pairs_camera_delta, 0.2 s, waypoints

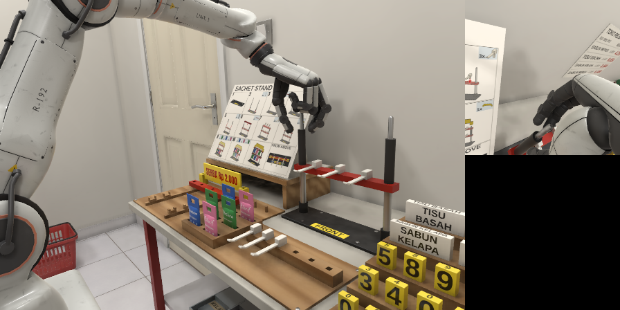R 178 -78 876, 12 95 28, 97 -5 -25, 37, tips 21 38 176, 34 96 178, 9 96 177, -14 58 92, -31 56 83. Base. Camera 376, -7 -97 -22

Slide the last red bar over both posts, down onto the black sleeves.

position x=-11 y=-36 z=-9 rotation rx=-0.3 ry=-0.2 rz=+0.0 grip=+1 thumb thumb_x=+0 thumb_y=-1 thumb_z=+0 index index_x=-1 index_y=+0 index_z=+0 middle middle_x=+0 middle_y=+0 middle_z=+0 ring ring_x=+0 ring_y=-1 ring_z=+1 little little_x=+0 little_y=+0 little_z=+1 | base forward=+0 left=+0 turn_left=+0.0
